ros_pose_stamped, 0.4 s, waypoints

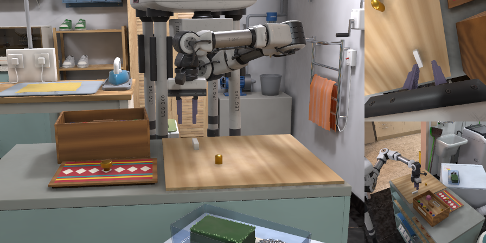R 599 -184 94, -1 0 -100, -25 -97 0, 31. Base. Camera 1835 -526 390, -94 25 -23, 26 97 -2
pose: {position: {x: 0.5990, y: -0.1843, z: 0.0942}, orientation: {x: 0.992, y: -0.125, z: -0.002, w: 0.002}}
gripper: {position: 0.0305}
base: {forward: 0.0000, left: 0.0000, turn_left: 0.000}

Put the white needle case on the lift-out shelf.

pose: {position: {x: 0.6005, y: -0.1608, z: 0.0611}, orientation: {x: 0.996, y: -0.089, z: -0.004, w: 0.000}}
